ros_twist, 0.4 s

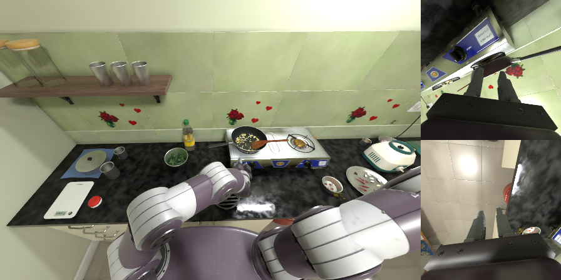R 154 -527 220, 3 -10 -99, 96 28 0, 26. L 490 -185 202, 90 -20 -38, 40 72 56, 34. Base. Head 0 46. Camera 22 -3 870, 70 0 -72, 0 -100 0

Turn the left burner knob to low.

right_twist: {linear: {x: 0.000, y: 0.000, z: 0.000}, angular: {x: 0.00, y: 0.00, z: 0.00}}
right_gripper: {position: 0.026}
left_twist: {linear: {x: -0.056, y: -0.119, z: -0.084}, angular: {x: -0.87, y: 0.16, z: 0.74}}
left_gripper: {position: 0.034}
cmd_vel: {linear: {x: 0.000, y: 0.000}, angular: {z: 0.000}}
head: {pan: 0.00, tilt: 0.00}
